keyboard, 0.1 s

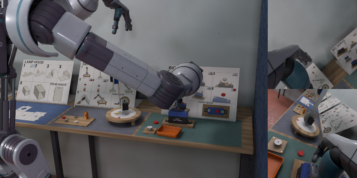R 169 623 1540, 0 100 1, -81 -1 58, 2, tips 24 41 133, 27 73 136, 9 55 80. L -73 191 1644, 0 100 0, -52 0 -85, 119, tips 21 14 152, 30 -130 154, 6 -130 154. Base. Camera 704, -1 31 95, 100 5 0

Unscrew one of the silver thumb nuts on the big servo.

R> a1 r1 q11 x2 index 1 -2 -2 middle 0 1 -2
